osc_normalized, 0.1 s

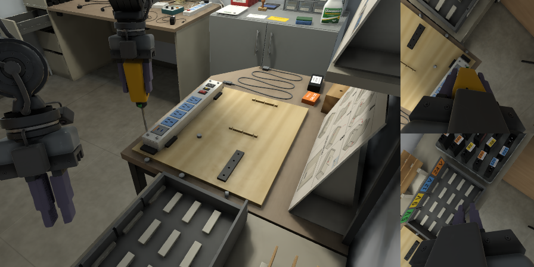R 311 -528 199, 30 -30 -91, -70 -71 0, 14. L 169 -191 208, 10 -20 -97, -89 -46 0, 46. Base. Camera 616 -615 531, -41 66 -63, 86 51 -3

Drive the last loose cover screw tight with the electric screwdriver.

[0.000, 0.000, 0.000, 0.000, 0.000, 0.000, 0.69, 0.025, 0.002, -0.002, -0.001, 0.000, -0.007, 0.23, 0.000, 0.000, 0.000]
